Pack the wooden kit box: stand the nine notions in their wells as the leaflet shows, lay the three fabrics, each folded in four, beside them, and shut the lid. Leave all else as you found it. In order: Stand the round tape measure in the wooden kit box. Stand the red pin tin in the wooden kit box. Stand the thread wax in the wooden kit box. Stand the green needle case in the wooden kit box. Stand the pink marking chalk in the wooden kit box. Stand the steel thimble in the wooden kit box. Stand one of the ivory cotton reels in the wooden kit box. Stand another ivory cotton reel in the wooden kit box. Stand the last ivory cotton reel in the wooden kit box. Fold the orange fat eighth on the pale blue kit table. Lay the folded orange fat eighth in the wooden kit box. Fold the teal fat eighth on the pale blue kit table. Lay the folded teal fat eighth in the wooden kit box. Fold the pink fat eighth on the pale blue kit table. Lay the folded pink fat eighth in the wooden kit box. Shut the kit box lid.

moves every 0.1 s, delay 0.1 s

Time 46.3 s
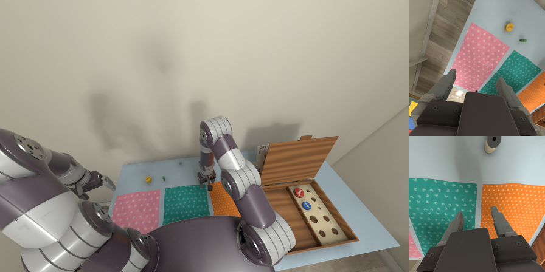C546 R499703344501600500593499538064e508579329 L388651306500600500589500546094e423542275

R455506528500494501500
R452505529500494501497
R453505529501493500500
R454505529501493501500
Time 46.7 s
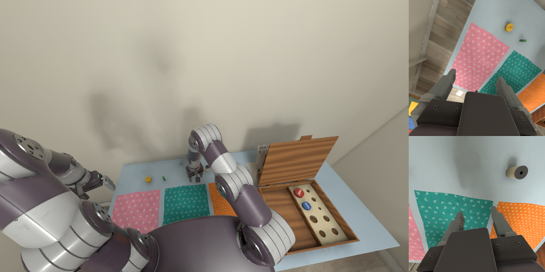C546 R480705356501600499589499546061e499588328 L388651306500600500589500546094e423542275

R456505527501494501500
R460505525501495501500
R468504520501496501500
R476503516501497501500
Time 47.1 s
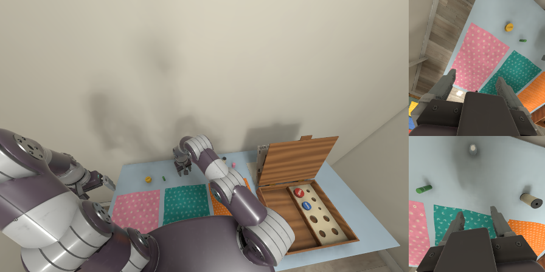C546 R462707367501600499585500553061e494602327 L388651306500600500589500546094e423542275

R486501510501498501500
R495500504
hold
hold
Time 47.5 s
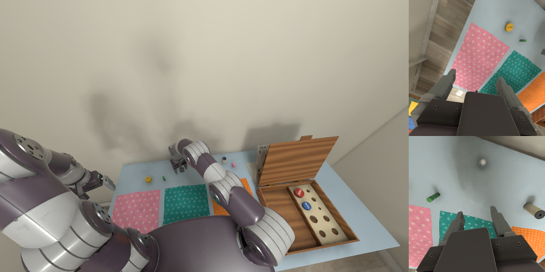C546 R459708368500600500584500554061e493606327 L388651306500600500589500546094e423542275

hold
hold
R502499500
R503499499
R503499499
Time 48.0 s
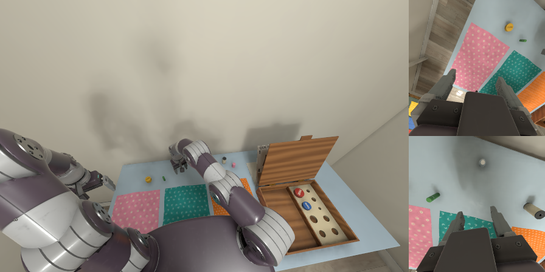C546 R459708369500600500584500554061e493606327 L388651306500600500589500546094e423542275

hold
hold
hold
B500506500
B500517500
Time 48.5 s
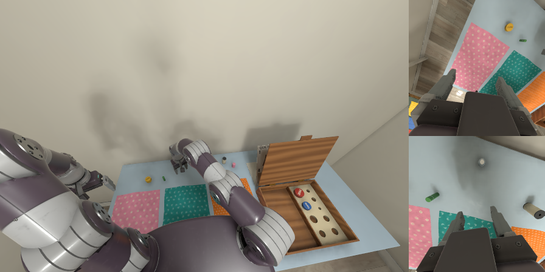C546 R459708369500600500584500554061e492606327 L388651306500600500589500546094e422542275

B499530500
B499542500
B499552500
B499558500
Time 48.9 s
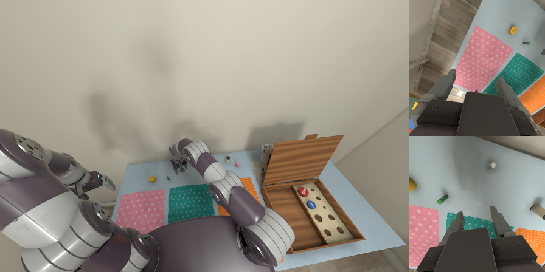C546 R459708368500600500584500554061e491606327 L387651305500600500589500546094e421542275

B499557500
B499554500
B499548500
B499538500
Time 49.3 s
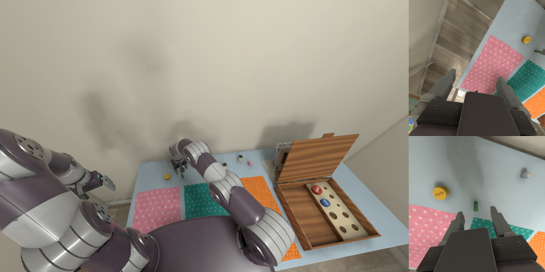C546 R460708369500600500584500554061e492606327 L389651306501600500589500546094e422542275

B499525500
B500511500
hold
hold
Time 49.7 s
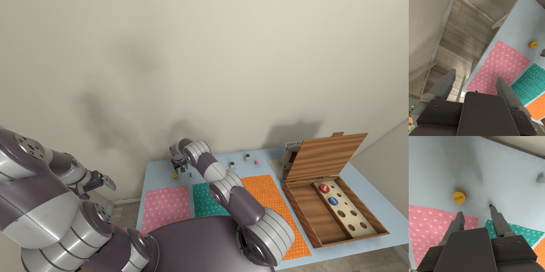C546 R461708369500600500584500554061e495605328 L389651306501600500589500546094e425542275

hold
hold
hold
hold
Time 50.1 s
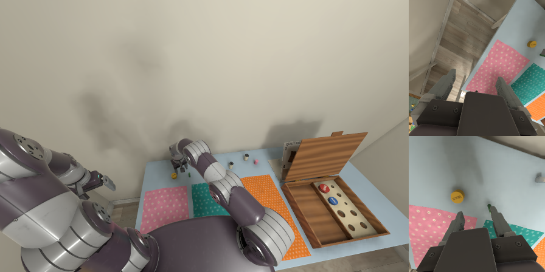C546 R459708368500600500584500554061e492606327 L388651306500600500589500546094e423542275

hold
hold
hold
hold
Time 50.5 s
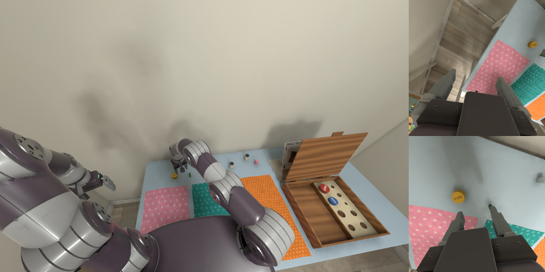C546 R459708369500600500584500554061e493606327 L388651306500600500589500546094e423542275

R487503497504496503500
R474508495507493505497
R469510493508492506500
R470509493508492507500
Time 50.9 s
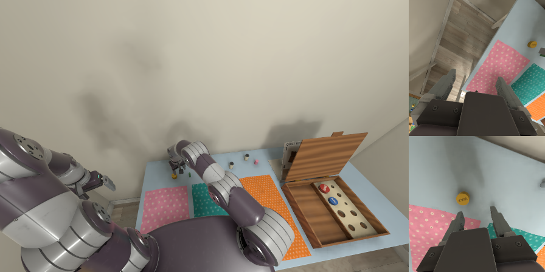C546 R451710367495600507580500560058e489608325 L388651306500600500589500546094e423542275

R481506496506494505500
R494502498
hold
hold
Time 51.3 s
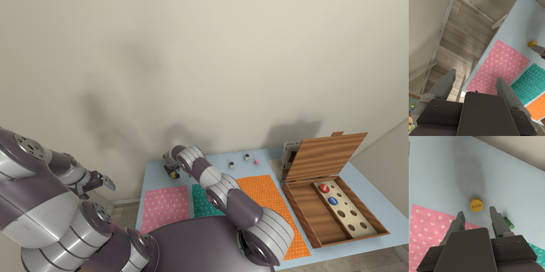C546 R446712366490599512576500564058e487609323 L388651306500600500589500546094e423542275

hold
hold
R498514502
R496529504500500500495
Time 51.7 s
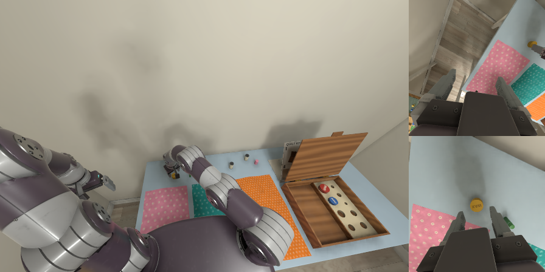C546 R445714367490599512576500564058e487611323 L388651306500600500589500546094e423542275

R498534503
R500527501
R501515500
R501505499
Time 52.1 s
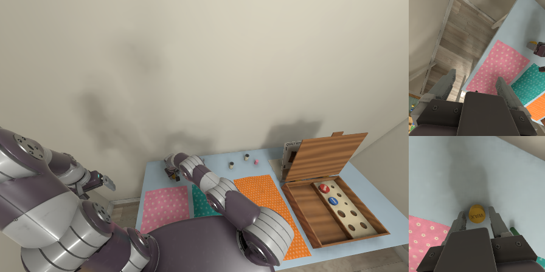C546 R444725368490599512576500564053e488625322 L388651306500600500589500546094e423542275

hold
R501499499501500500495
hold
R501499499500500501495
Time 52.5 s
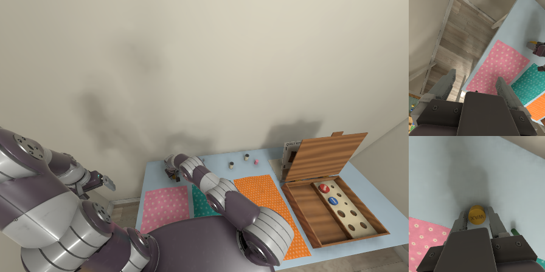C546 R444726368490599512576499565043e488625322 L388651306500600500589500546094e423542275

hold
R501499499500500500495
hold
R501498499500500500495
